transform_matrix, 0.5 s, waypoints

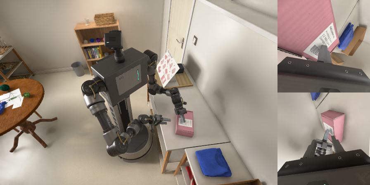R 422 114 178, 52 76 -39, -35 -23 -91, 50. L 488 271 91, 65 -16 -74, 72 -17 67, 0. Base. Camera 737 -404 1127, -54 43 -72, 66 75 -5
right matrix: 0.776 -0.350 0.525 0.422 -0.614 -0.230 0.755 0.114 -0.143 -0.908 -0.393 0.178; gripper: 0.050
left matrix: 0.231 0.724 0.650 0.488 0.973 -0.169 -0.158 0.271 -0.004 0.669 -0.743 0.091; gripper: 0.000
base: 0.000 0.000 0.000

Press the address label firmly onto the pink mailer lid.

right matrix: 0.776 -0.352 0.524 0.422 -0.614 -0.230 0.755 0.113 -0.145 -0.908 -0.394 0.177
left matrix: 0.231 0.724 0.650 0.465 0.973 -0.170 -0.157 0.255 -0.004 0.669 -0.743 0.089
